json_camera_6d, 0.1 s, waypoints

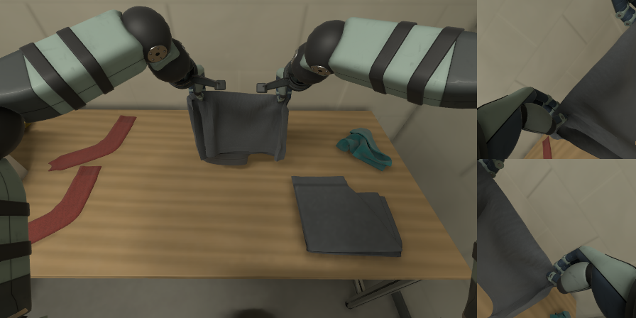R 110 -156 590, 0 52 85, -6 -85 52, 0, tips 16 38 102, 15 51 105, 4 49 105, -11 45 102. L -99 -162 584, 1 50 86, -4 86 -50, 1, tips 16 -36 103, 18 -52 106, 3 -48 105, -11 -44 103. Base. Head 0 49. Camera 689, 0 -66 -75
{"right": {"position": [0.110, -0.156, 0.590], "rotation": [-0.998, 0.049, -0.028, -0.056, -0.852, 0.520], "gripper": 0.000, "thumb": [0.016, 0.038, 0.102], "index": [0.015, 0.051, 0.105], "middle": [0.004, 0.049, 0.105], "ring": [-0.011, 0.045, 0.102]}, "left": {"position": [-0.099, -0.162, 0.584], "rotation": [0.999, 0.033, -0.032, -0.045, 0.863, -0.504], "gripper": 0.001, "thumb": [0.016, -0.036, 0.103], "index": [0.018, -0.052, 0.106], "middle": [0.003, -0.048, 0.105], "ring": [-0.011, -0.044, 0.103]}, "base": [0.000, 0.000, 0.000], "head": [-0.001, 0.850]}

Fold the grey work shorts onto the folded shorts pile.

{"right": {"position": [0.111, -0.156, 0.588], "rotation": [-0.999, 0.046, -0.028, -0.053, -0.848, 0.528], "gripper": 0.000, "thumb": [0.017, 0.065, 0.085], "index": [0.017, 0.030, 0.095], "middle": [0.004, 0.041, 0.100], "ring": [-0.011, 0.046, 0.102]}, "left": {"position": [-0.098, -0.162, 0.582], "rotation": [0.999, 0.034, -0.030, -0.044, 0.863, -0.503], "gripper": 0.000, "thumb": [0.018, -0.066, 0.084], "index": [0.017, -0.027, 0.095], "middle": [0.004, -0.037, 0.099], "ring": [-0.011, -0.043, 0.102]}, "base": [-0.016, -0.073, 0.002], "head": [-0.010, 0.850]}
